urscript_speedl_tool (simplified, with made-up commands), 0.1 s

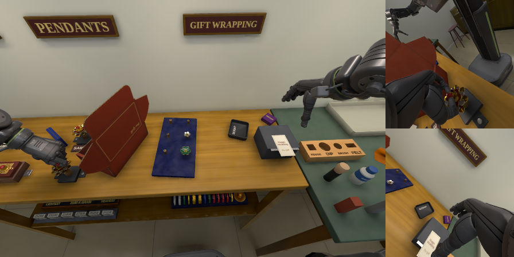R 275 307 331, 0 100 0, -9 0 100, 81, tips 13 -10 103, 18 89 104, 3 90 105, -11 90 102, -24 88 86. L -438 496 269, 0 100 0, -99 0 13, 4, tips 15 -28 90, 15 -50 92, 5 -38 53, -8 -36 47, -18 -35 43. Base. Camera 565, 0 76 65, 100 0 0

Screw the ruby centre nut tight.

right: speedl(in_tool([0.000, 0.000, 0.000, 0.00, 0.00, 0.00]), a=5)
right: rq_move(0)
right: set_thumb([0.000, 0.000, 0.000])
right: set_index([0.000, 0.000, 0.000])
right: set_middle([0.000, 0.000, 0.000])
right: set_ring([0.000, 0.000, 0.000])
right: set_little([0.000, 0.000, 0.000])
left: speedl(in_tool([0.000, 0.000, 0.000, 0.00, 0.00, -0.09]), a=5)
left: rq_move(255)
left: set_thumb([0.000, 0.020, 0.010])
left: set_index([-0.010, -0.050, 0.030])
left: set_middle([0.000, 0.000, 0.000])
left: set_ring([0.000, 0.000, 0.000])
left: set_little([0.000, 0.000, 0.000])
set_base([0.000, 0.000, 0.00])
